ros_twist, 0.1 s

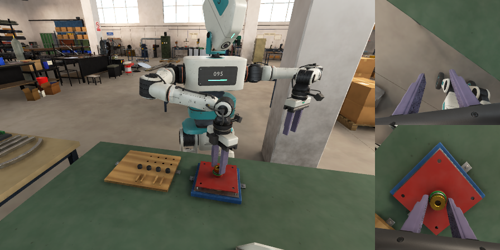R 499 -70 72, 0 0 -100, 94 35 0, 42. L 341 330 136, 0 0 -100, 42 -91 0, 54. Base. Camera 1061 -263 539, -90 10 -43, 11 99 1

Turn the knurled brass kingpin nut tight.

right_twist: {linear: {x: 0.000, y: 0.001, z: 0.004}, angular: {x: -0.01, y: 0.00, z: 2.00}}
right_gripper: {position: 0.042}
left_twist: {linear: {x: 0.000, y: 0.000, z: 0.000}, angular: {x: 0.00, y: 0.00, z: 0.00}}
left_gripper: {position: 0.054}
cmd_vel: {linear: {x: 0.000, y: 0.000}, angular: {z: 0.00}}
